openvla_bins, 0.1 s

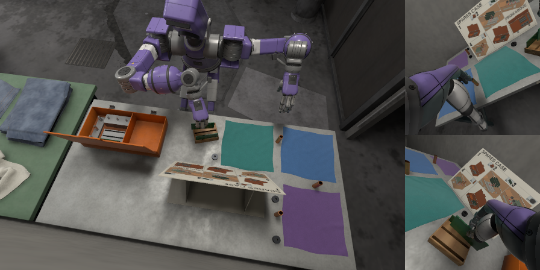R 0 -53 979, 2 52 86, 30 81 -50, 0, tips 17 41 124, 22 54 125, 4 51 124, -12 48 121. L 362 -164 987, -1 46 89, 4 -89 46, 96, tips 15 12 123, 21 -106 124, 4 -106 125, -13 -107 122. Base. Camera 955, 1 -46 -89

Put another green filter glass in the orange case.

116 125 122 128 128 128 0 128 128 128 128 128 128 128 128 128 128 128 128 128 128 128 128 128 128 255 128 128 128 128 128 128 128 128 128 128 128 128 128 128 128
